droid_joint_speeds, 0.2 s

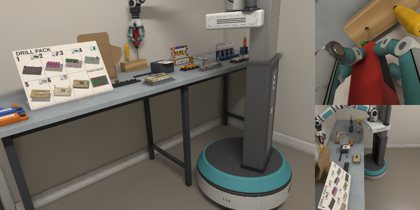R joints -3 57 60 -2 58 25, 778 35 1037, 8 -3 -100, 93 -36 9, 47, tips 0 -17 146, 25 -7 145, 23 31 146, -23 31 146, -26 -7 145. Torso joints 815. Base. Camera -376 1472 1183, 54 -77 -34, -83 -55 -8

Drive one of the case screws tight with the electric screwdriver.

[0.00, -0.13, -0.03, 0.00, 0.16, -0.01, 0.80, 0.000, 0.000, 0.000, 0.000, 0.000, 0.000, 0.000, 0.000, 0.000, 0.000, 0.000, 0.000, 0.000, 0.000, 0.000, -0.001, 0.000, 0.000, 0.00]
